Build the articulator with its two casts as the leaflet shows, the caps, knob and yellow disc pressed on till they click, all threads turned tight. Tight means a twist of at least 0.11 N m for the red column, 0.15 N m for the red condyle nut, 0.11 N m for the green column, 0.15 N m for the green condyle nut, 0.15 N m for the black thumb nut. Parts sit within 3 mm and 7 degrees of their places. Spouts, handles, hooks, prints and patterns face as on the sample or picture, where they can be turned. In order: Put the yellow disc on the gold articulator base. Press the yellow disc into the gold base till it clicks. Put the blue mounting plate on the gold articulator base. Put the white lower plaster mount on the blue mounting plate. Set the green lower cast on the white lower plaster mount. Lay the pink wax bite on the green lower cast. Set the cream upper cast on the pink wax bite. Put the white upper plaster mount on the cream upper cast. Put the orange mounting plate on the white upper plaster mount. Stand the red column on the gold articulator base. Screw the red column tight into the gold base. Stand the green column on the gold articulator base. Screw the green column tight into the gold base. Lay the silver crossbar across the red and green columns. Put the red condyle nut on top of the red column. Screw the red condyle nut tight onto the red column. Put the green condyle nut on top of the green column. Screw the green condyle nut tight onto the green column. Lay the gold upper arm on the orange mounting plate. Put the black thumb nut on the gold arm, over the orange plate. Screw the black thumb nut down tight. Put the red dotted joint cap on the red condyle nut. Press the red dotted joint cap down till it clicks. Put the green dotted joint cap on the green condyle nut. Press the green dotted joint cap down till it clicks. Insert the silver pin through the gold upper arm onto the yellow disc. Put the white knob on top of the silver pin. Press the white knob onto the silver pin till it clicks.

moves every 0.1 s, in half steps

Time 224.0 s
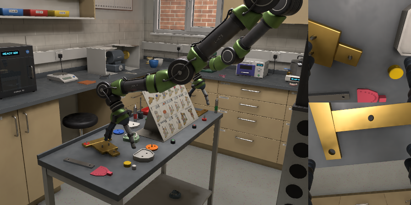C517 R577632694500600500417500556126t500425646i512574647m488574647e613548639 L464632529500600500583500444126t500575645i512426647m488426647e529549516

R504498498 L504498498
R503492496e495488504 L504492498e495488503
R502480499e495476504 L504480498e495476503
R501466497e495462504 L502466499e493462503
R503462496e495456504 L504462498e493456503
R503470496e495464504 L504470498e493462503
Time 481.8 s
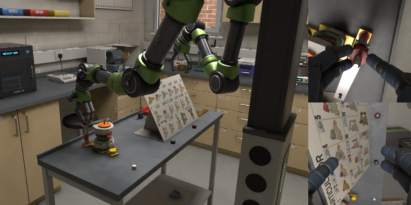C517 R536565615500600500585500448062t500460646i512539647m488538647e578566546 L422614549510599493421512560018t500518645i512482647m488483646e489552477

L500498496500486500500t500498499i500504499m500502499
L500498496500468500500t500501500i500501500m500501500
L500500496500432500500t500501500i500498500m500499500
L499498494500398500500t500502500i500497500m500497500
L499498494498374501500t500502500i500497500m500497500
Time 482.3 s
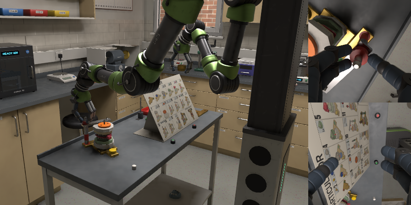C517 R536565614500600500585500448062t500460646i512539647m488538647e578566546 L422614548513599498403513522023t500521645i512480647m488481646e489551479

L499498494498366501500
L500496496499362503500
L502496495499362503500i500498500m500499500
L502496495499362503500i500499500m500499500
L502496495500362500500t500501500m500499500
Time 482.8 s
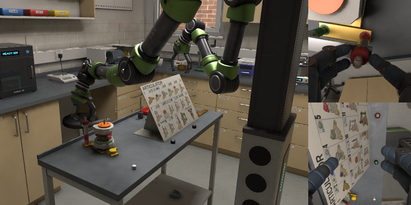C517 R536565615500600500585500448062t500460646i512539647m488538647e578566546 L422614548509599509430512430026t500522645i512478647m488479647e485544487

L502496495500362500500m500499500
L505496496500362500500
L505496496498364501500
L505494496497364499500
L505494496499364498500
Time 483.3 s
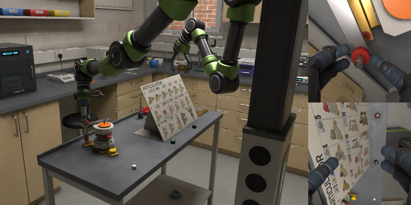C517 R536565615500600500585500448062t500460646i512539647m488538647e578566546 L423614548497599512522513403027t500523645i512478647m488479647e476532495

L505496496499362498500t500500501
L505498496499362498500
L503496497500362500500
L505498497500362500500
L504498498500362500500
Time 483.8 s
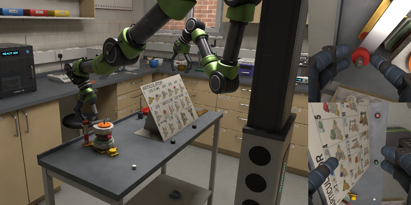C517 R536565615500600500585500448062t500460646i512539647m488538647e578566546 L423614548488599504594513468028t500523646i512478647m488479647e471529493

L504498498501362497500t500499499
L504498498501364497500
L503500497502364499500
L502500499502362499500
L502500499502362499500
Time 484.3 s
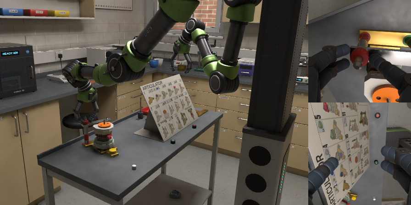C517 R536565614500600500585500448062t500460646i512539647m488538647e578566546 L423614548489599493583513554027t500522645i512478647m488479647e476541484

L500500500502366499500
L500500500502384499500
L500498500502406499500
L502498499500442500500
L502498499500472500500
